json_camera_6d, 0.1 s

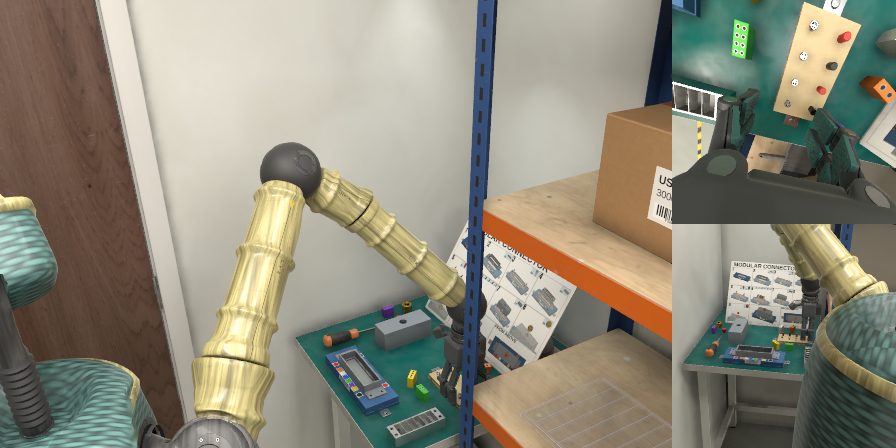R 295 382 1395, 6 90 43, 90 -24 36, 70. Camera 1009, -6 -90 -43
{"arm": {"position": [0.295, 0.382, 1.395], "rotation": [-0.428, -0.365, 0.827, 0.902, -0.236, 0.362], "gripper": 0.070}}

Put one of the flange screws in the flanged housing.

{"arm": {"position": [0.297, 0.383, 1.393], "rotation": [-0.428, -0.365, 0.827, 0.902, -0.236, 0.362], "gripper": 0.030}}
